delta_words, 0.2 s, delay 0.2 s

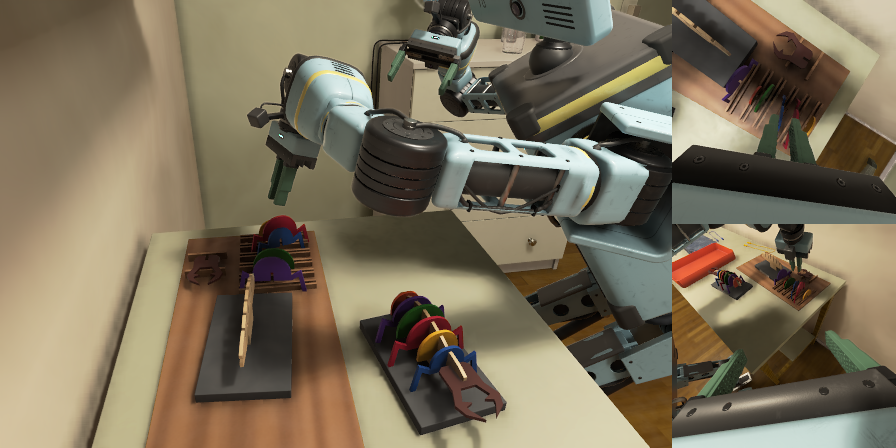R 180 251 1098, -44 60 -66, -87 -13 47, 110. L -100 384 788, -29 94 -16, -47 0 88, 16. Base. Camera 519, 0 49 87, 100 -1 0

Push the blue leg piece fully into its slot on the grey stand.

R right 0 L right 1 down 8 away 1 tipaway 0 B500500500
